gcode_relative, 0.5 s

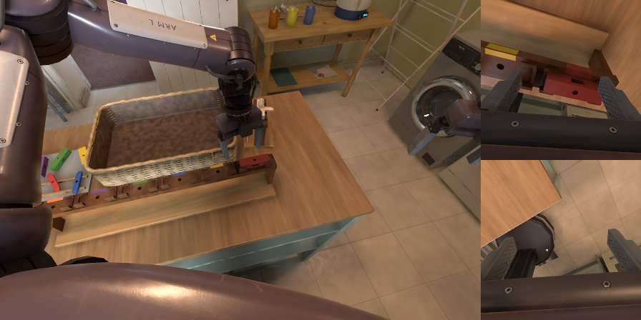R 496 -367 1175, 0 0 -100, 0 -100 0, 110. L 510 80 1062, -14 -10 -99, 60 -80 0, 92. Base. Head 12 54. Camera 136 2 1543, 56 13 -82, 21 -98 -1

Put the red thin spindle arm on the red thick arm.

T1 G91 G1 X0.0 Y0.4 Z0.1
T2 G91 G1 X22.5 Y130.6 Z-0.1 A0.3 B-0.6 C38.1 S32.2
